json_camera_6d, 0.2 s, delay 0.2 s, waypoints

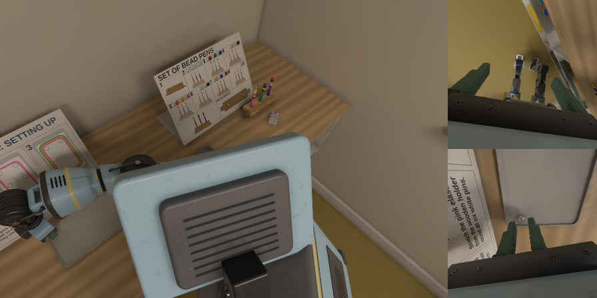R -538 258 875, -9 55 83, 80 53 -27, 22. L -183 427 538, -8 54 84, 5 -83 55, 110. Base. Camera 1741, 8 -55 -83
{"right": {"position": [-0.538, 0.258, 0.875], "rotation": [0.588, -0.648, 0.484, 0.804, 0.531, -0.266], "gripper": 0.022}, "left": {"position": [-0.183, 0.427, 0.538], "rotation": [-0.995, -0.087, -0.040, 0.051, -0.834, 0.549], "gripper": 0.110}, "base": [0.000, 0.000, 0.000]}

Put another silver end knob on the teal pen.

{"right": {"position": [-0.542, 0.271, 0.896], "rotation": [0.591, -0.644, 0.486, 0.802, 0.534, -0.266], "gripper": 0.022}, "left": {"position": [-0.183, 0.427, 0.538], "rotation": [-0.995, -0.086, -0.039, 0.051, -0.834, 0.549], "gripper": 0.110}, "base": [-0.001, 0.000, 0.000]}
